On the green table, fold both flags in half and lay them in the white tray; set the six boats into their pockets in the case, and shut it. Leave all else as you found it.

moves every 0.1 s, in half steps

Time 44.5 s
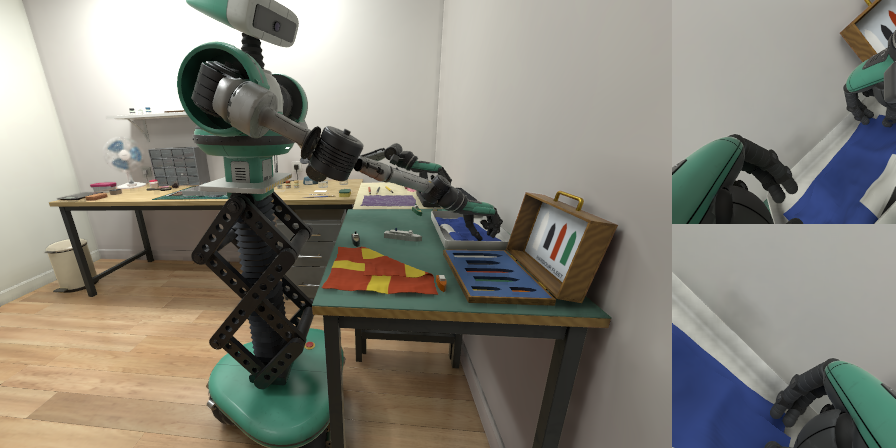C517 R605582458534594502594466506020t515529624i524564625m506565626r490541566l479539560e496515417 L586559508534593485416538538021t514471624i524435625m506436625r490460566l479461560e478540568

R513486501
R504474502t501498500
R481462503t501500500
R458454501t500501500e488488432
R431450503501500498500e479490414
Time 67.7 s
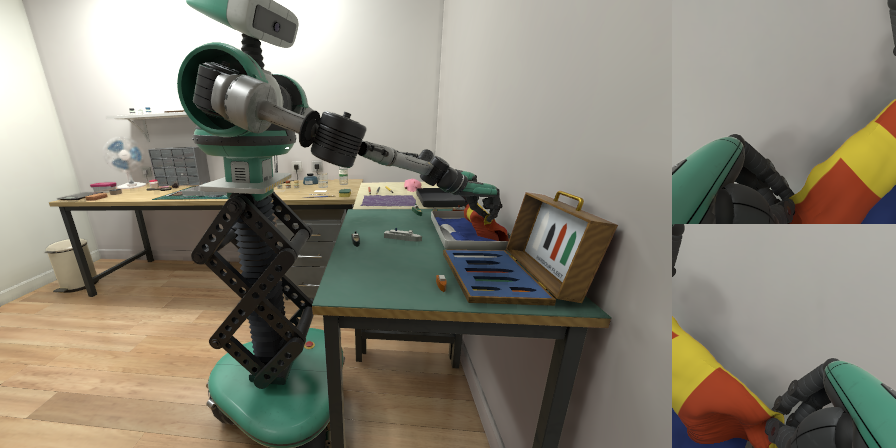C517 R603568456537593500593463500000t523547621i524559627m505543620r490543556l478542551e497507408 L612568504536593487413538532000t514453621i517443626m504469616r490457556l478458551e505519565

R454534506e482520477 L456532507
R454532506 L454530506
R455532509 L453534508
R457528508 L457530508
R459528508 L459530508
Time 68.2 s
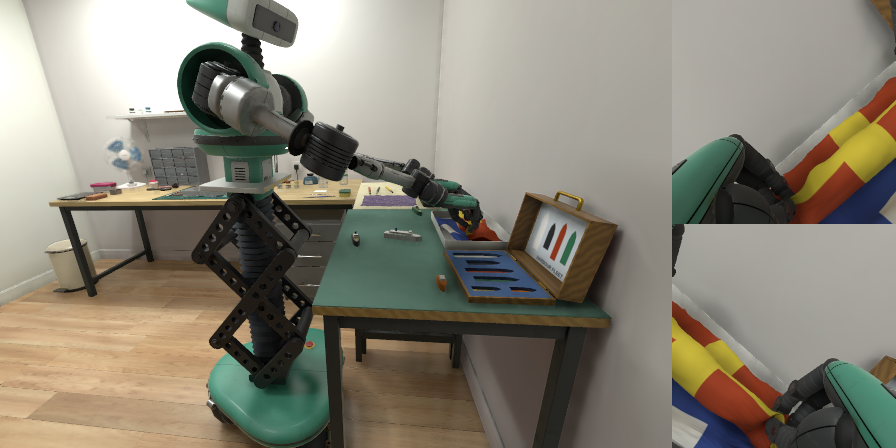C517 R592576458538593500593462500000t523547621i524559627m505543620r490543556l478542551e492513402 L601576506536593487413538532000t514453621i517443626m504469616r490457556l478458551e497524571

R464524506 L464524506
R472520505 L472518505
R484510502 L484510502
hold
R500500500
L500500500
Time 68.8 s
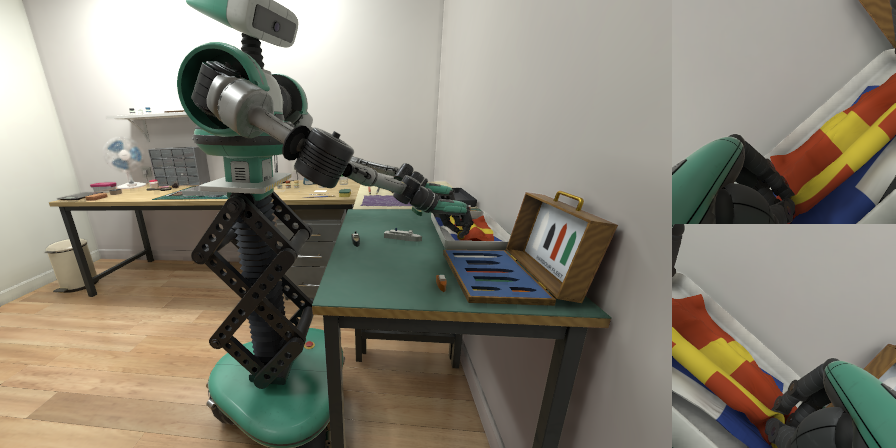C517 R587580458538593500593462500000t523547621i524559627m505543620r490543556l478542551e490516401 L596579507536593487413538532000t514453621i517443626m504469616r490457556l478458551e492527573

hold
Lt505477487m500499500
Rt495515492i497483493m500501499r500500502l500499501 Lt503486493i504515494m501492504r500501502l500501501
Rt493497500i499495497m501512503r500499504l501498505 L497500501t502504501i505504498m502482507r500501504l501502505
Rt492484503i500504498m501520505r500498508 Lt500517503i505494499m502472509r500504507l500501506
R497498501t491481504i500504499m502521506l501499507 Lt498519503i501493499r500502508l501502507
Rt493482503i501507500m501515503 Lt497521504i501492500m501485504
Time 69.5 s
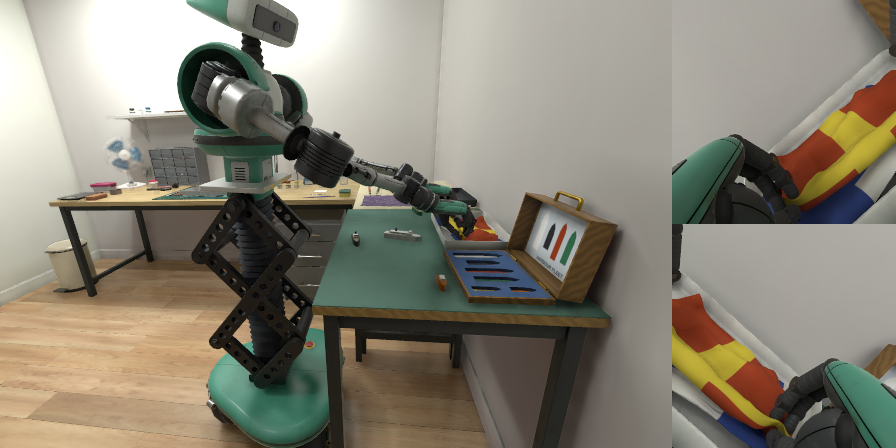C517 R587580459538593500593462500010t516535623i523561625m506561625r490541563l479539557e490516401 L596579507536593487413538532007t516464623i523439625m506445624r490460563l478460557e492527574

Rt498493501i500503500m501505500r500500502l500499502 Lt499508501i501496500m500490501
Rt500499500i500501500m500500499r500500502l500500501 Lt500501500i500500501l500500501
Rm500498500 Li500501500r500500501
R498500499 L498498499
R496500500 L496498500e503492508
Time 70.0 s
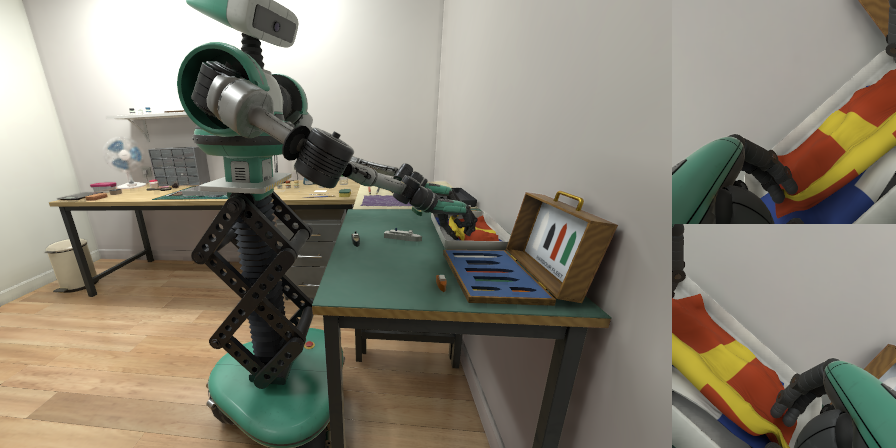C517 R587580459538593500593462500021t514529624i524565625m507565625r490540566l479539559e489516401 L596579507536593487413538532021t515471624i524435625m506436625r490460566l478461559e492527574

R488498501 L488496501e499492513
R484494502 L483494504e492496514
R477488503 L478490506e486500518
R473482506 L474482504e484496521
R472470505 L472468503e486490527
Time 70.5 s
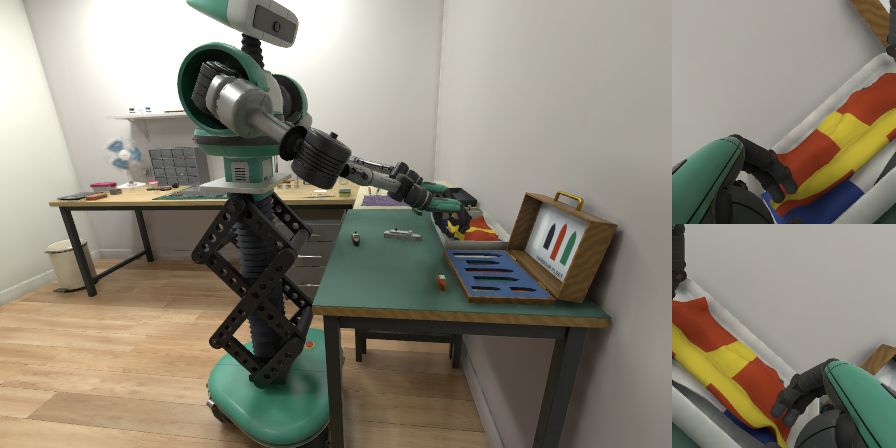C517 R582578459538593500593462500021t514529624i524565625m507565626r490540566l479539560e488516398 L591577508536593487413538532021t515471624i524435625m506435625r490460566l478461559e490526578

R476454505 L476454505e490482528
R479440504e502472475 L481440505e496478529
R483430504e506466476 L486430503
R488432501499500502500 L488432501
R493442501 L493442501
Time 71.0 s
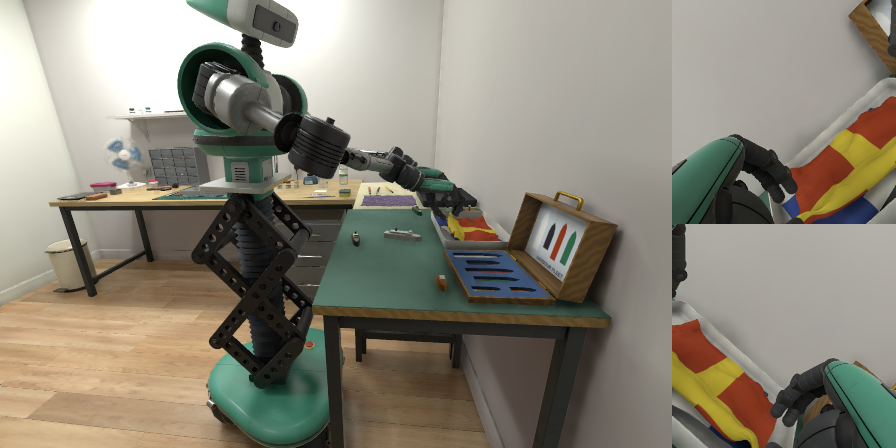C517 R577563460538592500592462500021t514529624i524565625m507565626r490540566l479539560e488509391 L586562509536592487413538532021t515471624i524435625m506435625r490460566l478461559e489521585

R496466498 L496464500
L498486499
hold
hold
L515508496
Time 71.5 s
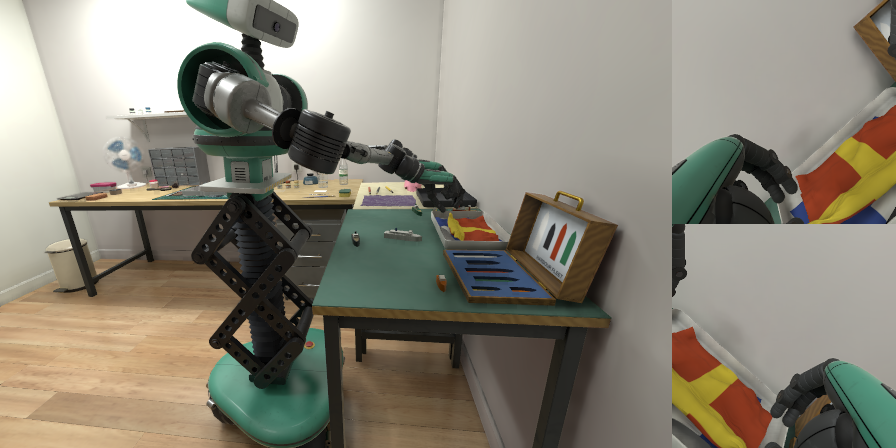C517 R577558460537593500593463500021t514529624i524565625m507565626r490540566l479539560e488507390 L586558509536593487413538532021t515471624i524435625m506435625r490460566l478461559e489519586

L529516489499500502500
L543526482501500503500
R500500500 L553532479
L558536477501500503500
L559536476
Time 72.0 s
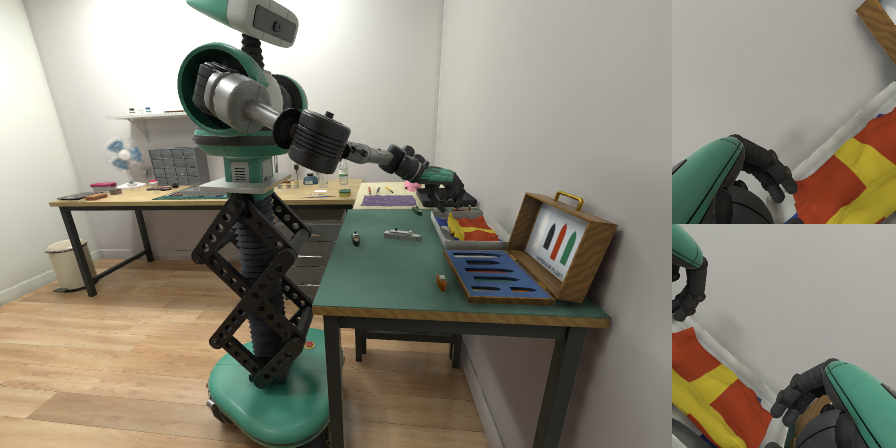C517 R577558460537593500593463500021t514529624i524565625m507565626r490540566l479539560e488507390 L597564504534593488412536532021t515471624i524435625m506435625r490460566l478461559e496522576

L556536477
L553538479502500501500
L542538484
L529538489
L511536496500500500500
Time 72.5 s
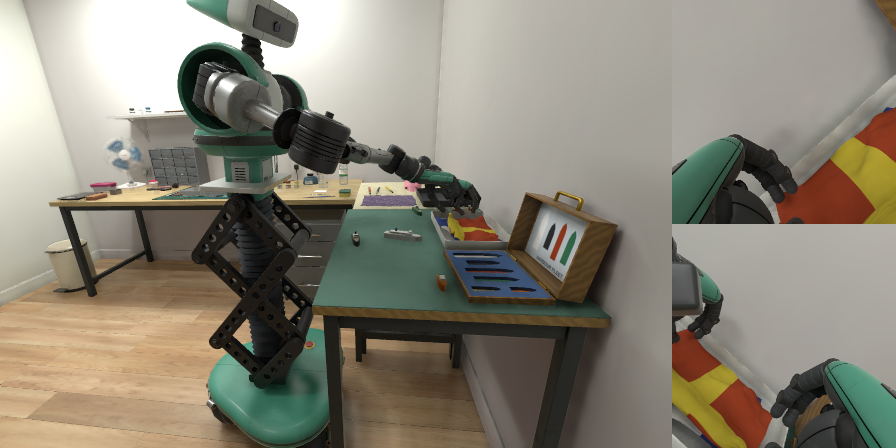C517 R577558460537593500593463500021t514529624i524565625m507565626r490540566l479539560e488507390 L609575499532594488412534533021t515471624i524435625m506435625r490460566l478461559e503523562

L497528501
L485520504
L480512506
L477508507
L475504507
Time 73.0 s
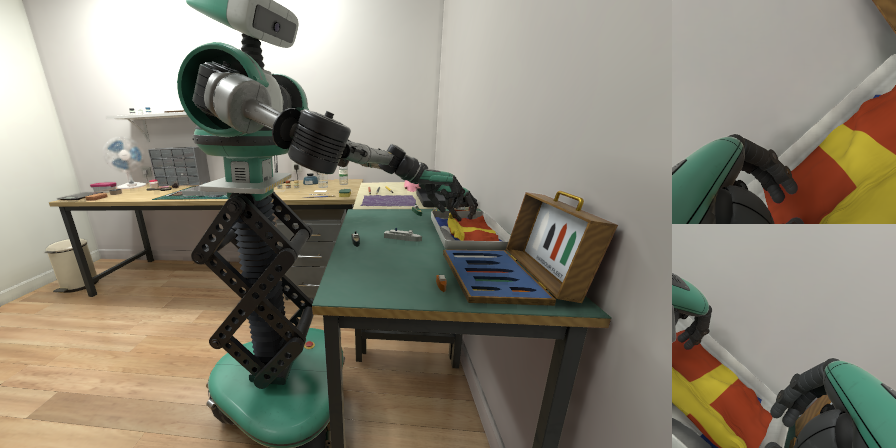C517 R577558460537593500593463500021t514529624i524565625m507565626r490540566l479539560e488507390 L606579500532594488412534533021t515471624i524435625m506435625r490460566l478461559e501525562

L473502508
L473500508e484502526
L473500508
L474500508
L478500506
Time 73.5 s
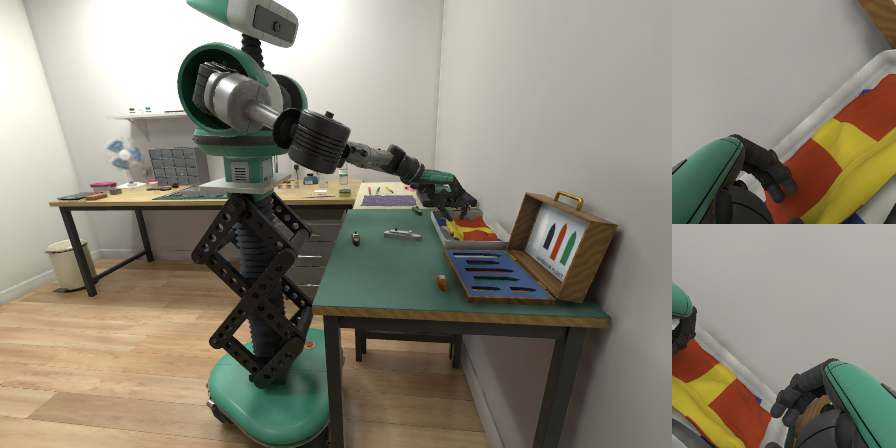C517 R577558460537593500593463500021t514529624i524565625m507565626r490540566l479539560e488507390 L599580502532594488412534533021t515471624i524435625m506435625r490460566l478461559e497527568

L485498504
L490500502
hold
hold
hold
L498488499
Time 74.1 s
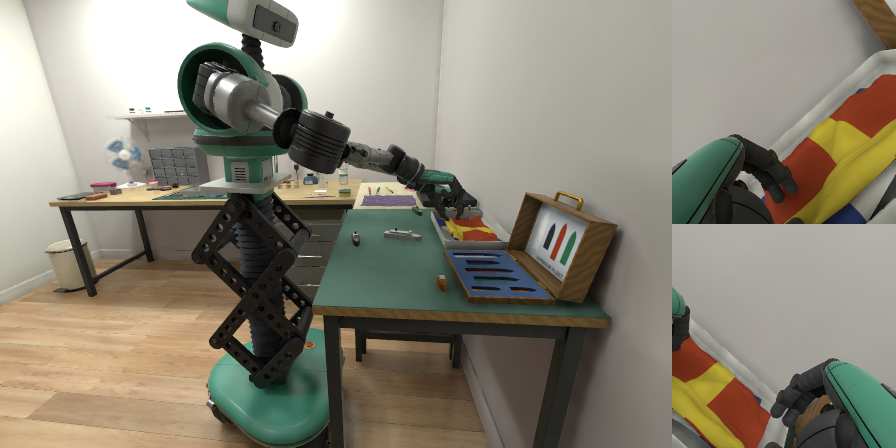C517 R577558460537593500593463500021t514529624i524565625m507565626r490540566l479539560e488507390 L597580503532594488412534533021t515471624i524435625m506435625r490460566l478461559e495527570

L497476501
L499458502
L501448503
L503436503
L506432507
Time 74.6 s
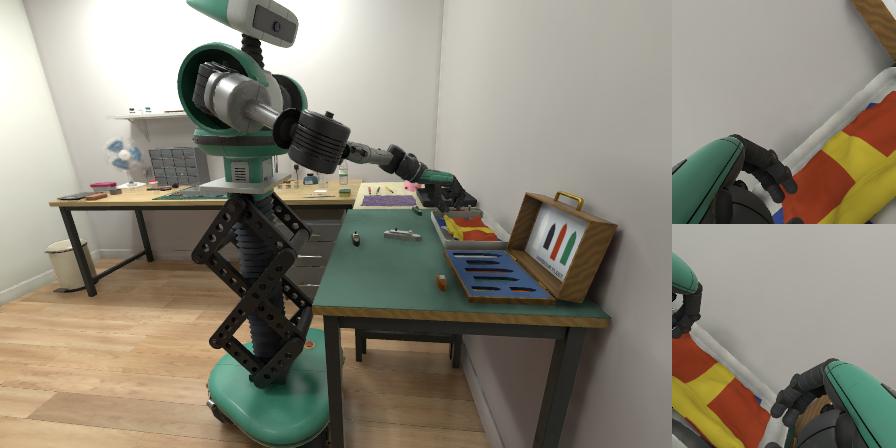C517 R577558460538593500593462500021t514529624i524565625m507565626r490540566l479539560e488507390 L597569504532594488412534533021t515471624i524435625m506435625r490460566l478461559e496524574

L508436508
L506450507
L504470502
L502488501
hold
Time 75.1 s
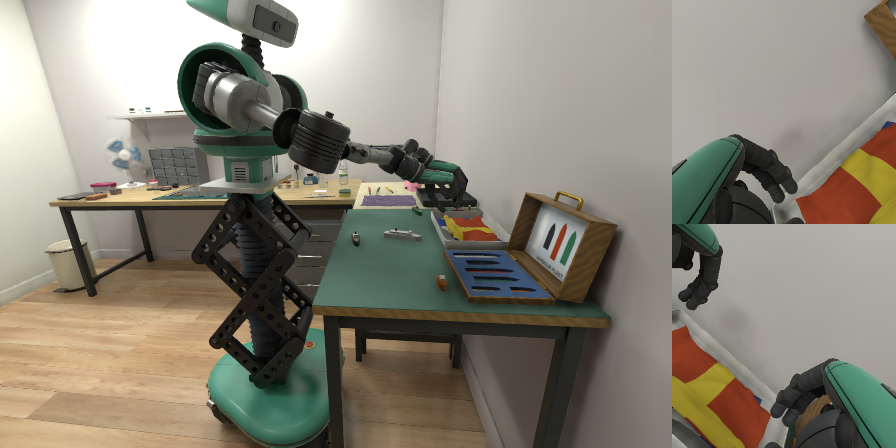C517 R577558460538593500593462500021t514529624i524565625m507565626r490540566l479539560e488507390 L598559505532594488412534533021t515471624i524435625m506435625r490460566l478461559e498520576

hold
R487494479
R472488455499502502500
R459482430501502503500
R451480417500502504500e446470428
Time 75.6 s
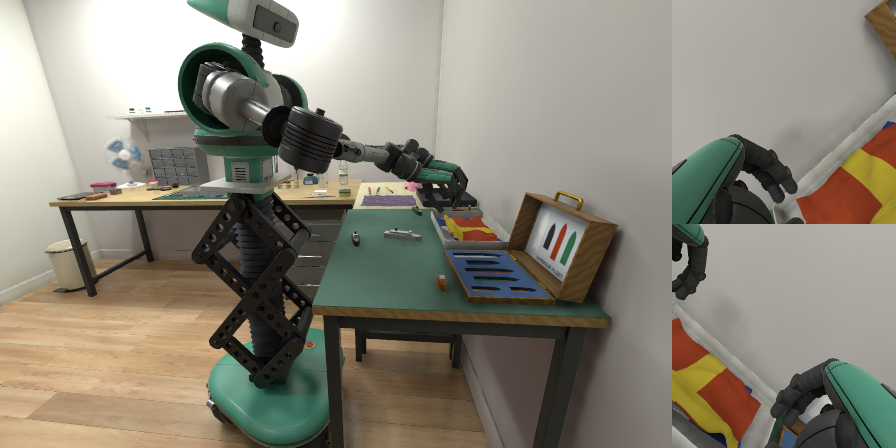C517 R572556453537593500593463499021t514529624i524565625m507565626r490540566l479539560e483506383 L598559505532594488412534533021t515471624i524435625m506435625r490460566l478461559e498520576

R446480409500502504500e433464423
R443478405500502504500e427462429
R443478405500502504500
R443476405500502504500
R443476405500500504500
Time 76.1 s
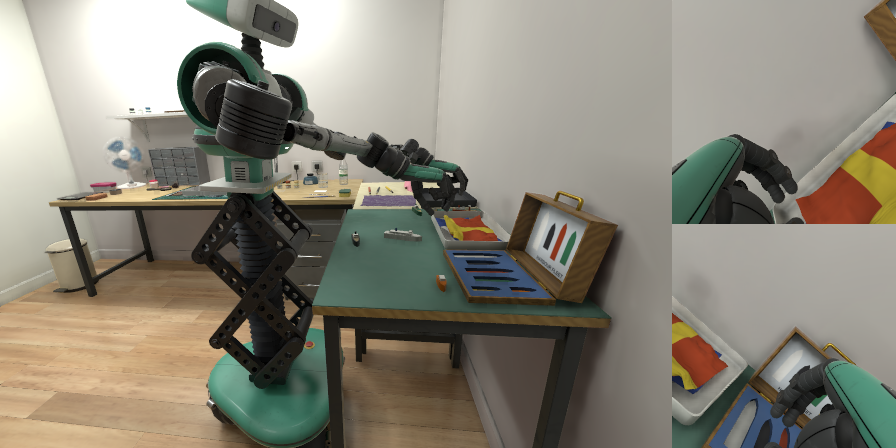C517 R558551428534594499594466498021t514529624i524565625m507565626r490540566l479539560e463497365 L598559505532594488412534533021t515471624i524435625m506435625r490460566l478461559e498520576

R443478405501500507500
R443478405
R443476405500502504500
R443478405500502504500
R443478405500502504500
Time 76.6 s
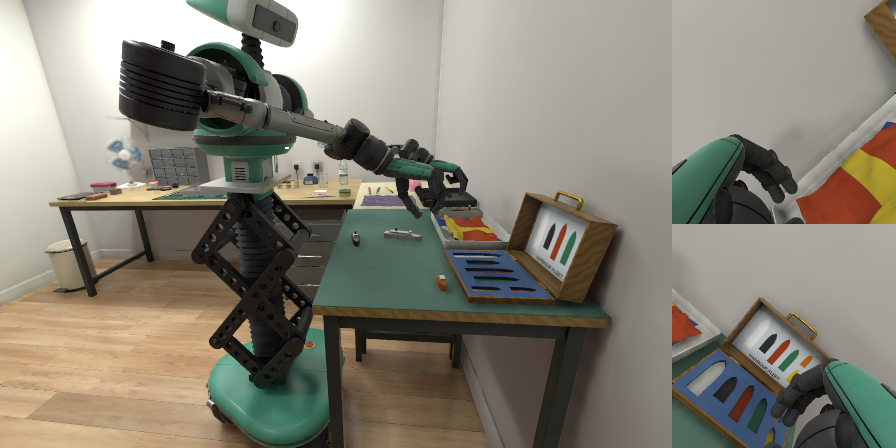C517 R543545404531595499595469497021t514529624i524565625m507565626r490540566l479539560e437485357 L598559505532594488412534533021t515471624i524435625m506435625r490460566l478461559e498520576

R443478405500502504500
R445478406500502504500
R446478409500502504500e413466514
R448480414500502504500
R456482426500500504500
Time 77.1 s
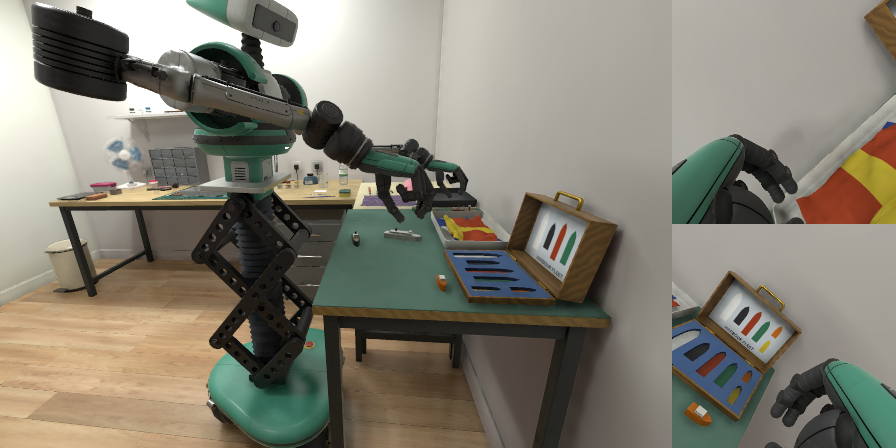C517 R528539380528596499596472495021t514529624i524565625m507565626r490540566l479539560e413475359 L598558505532594488412534533021t515471624i524435625m506435625r490460566l478461559e498520576

R465488441500500504500
R480492467
hold
hold
hold
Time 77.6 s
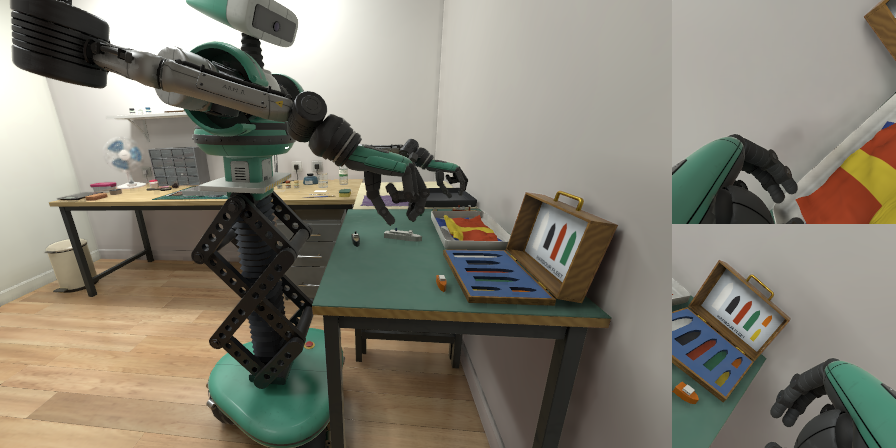C517 R523537372526596498596474495021t514529624i524565625m507565626r490540566l479539560e407471361 L598559505532594488412534533021t515471624i524435625m506435625r490460566l478461559e498520576

hold
R500500500 B500500499
B500500491
B500500475
B501500457
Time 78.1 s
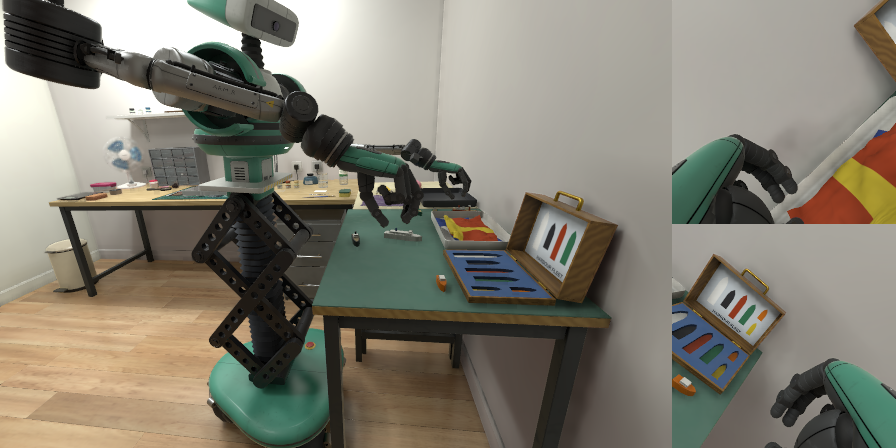C517 R518537368526597497596474491021t514529624i524565625m507565626r490540566l479539560e404471362 L599559497532594487414534537021t515471624i524435625m506435625r490460566l478461559e500520574

B501500443
B501499435
B501499431
B502500433
B501500441
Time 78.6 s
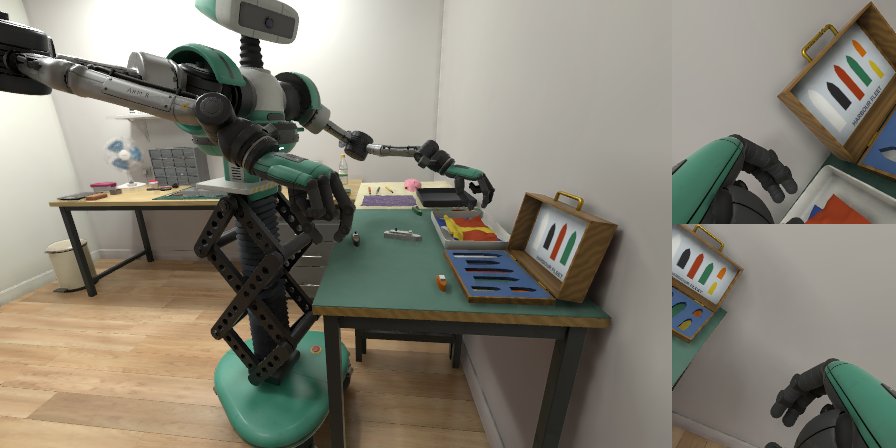C517 R489537351525597491591474469021t514529624i524565625m507565626r490540566l479539560e377471372 L598558458528594480424534556021t515471624i524435625m506435625r490460566l478461559e519520556

B501500455
B500500471
hold
hold
hold
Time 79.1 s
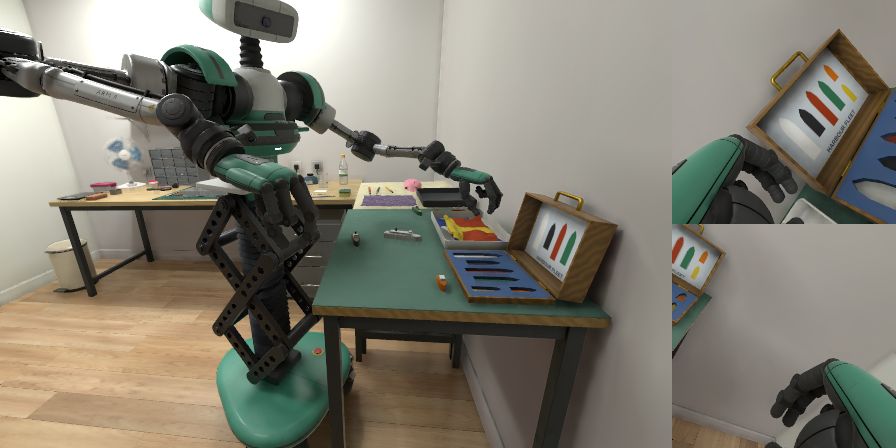C517 R480537348524597490589474462021t514529624i524565625m507565626r490540566l479539560e367471377 L595559447526594478429534561021t515471624i524435625m506435625r490460566l478461559e525520548

hold
hold
hold
L506500522501488503500t500505500i500495500m500495500
L514502548503474503500t500510500i500490500m500490500
L521504572504460506500t500511500i500489500m500489500
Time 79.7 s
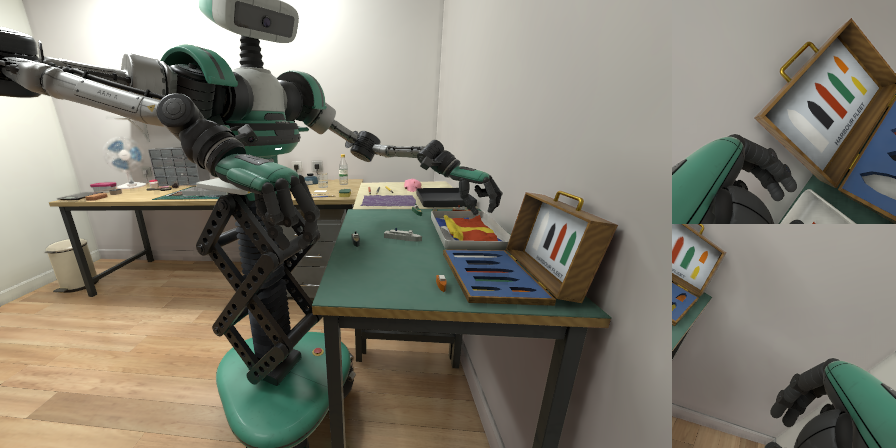C517 R480537348524597490589474462021t514529624i524565625m507565626r490540566l479539560e367471377 L597559452527594481423533555029t515475624i524431625m506431625r490460566l478461559e524520550

L524504585505452509500
L526504594506446511500
L529504598506444511500
L530504601504444511500e499494513
L530504601502444510500e502492510
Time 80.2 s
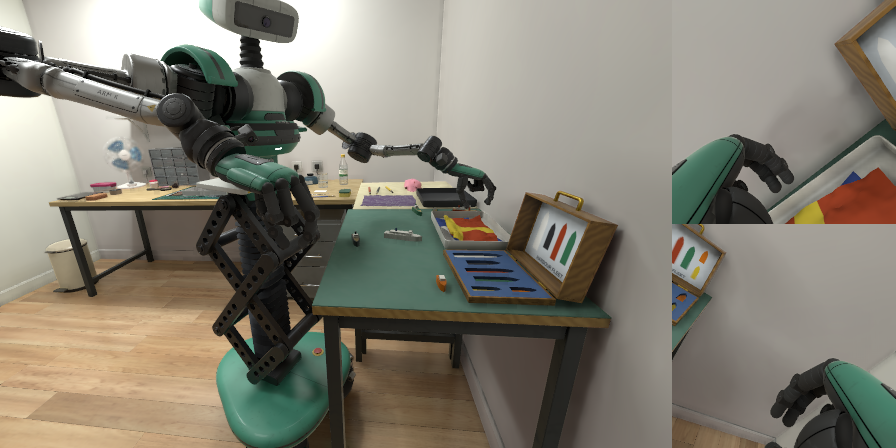C517 R480537348524597490589474462021t514529624i524565625m507565626r490540566l479539560e367471377 L604560476523597496404524515044t515482624i524424625m506424625r490460566l478461559e522521554

L532504601501442512500
L532506601501442512500
L530504601500444511500
L530504601498444510500
L531504603497444512500
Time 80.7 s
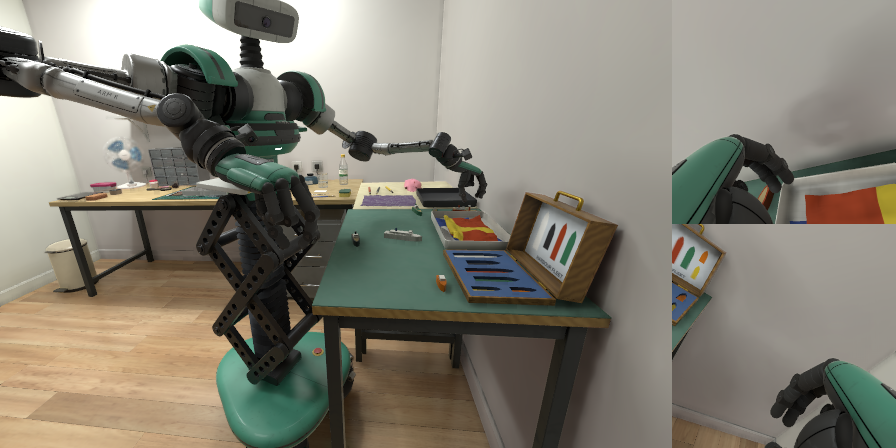C517 R480537348524597490589474462021t514529624i524565625m507565626r490540566l479539560e367471377 L612562502513599504407514466044t515482624i524424625m506424625r490460566l478461559e523520555

L531504603495444511500e513486490
L531504603494444508500e516484489
L530504601494444508500e518484484
L526508590494450508500e518486479
L523510578495458507500
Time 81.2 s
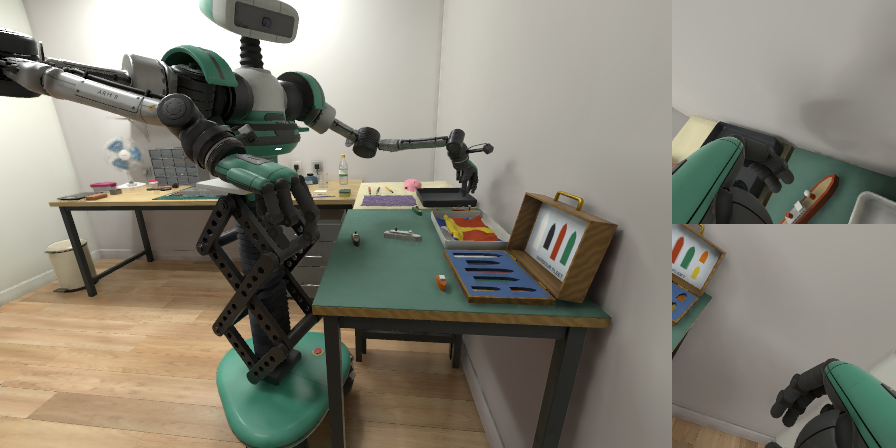C517 R480537348524597490589474463021t514529624i524565625m507565626r490540566l479539560e367471377 L619563528502600502433503426044t515482624i524424625m506424625r490460566l478461559e527516551

L516514557497468503500
L510514537499480502500
L504510517500490500500
hold
hold
